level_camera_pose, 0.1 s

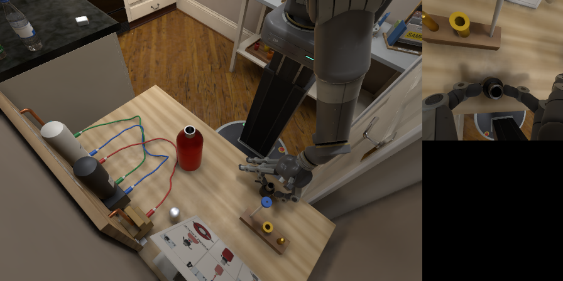R 270 740 276, -35 93 -15, -74 -17 65, 40, tips 0 -33 158, 30 125 157, 0 30 160, -30 122 160. Camera 792, 7 84 54, 100 -8 0
R568685319465593485426483565040t500500500i500500500m500500500r500500500

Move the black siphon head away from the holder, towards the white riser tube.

R568684319465593485426483565039t500501500r500504496
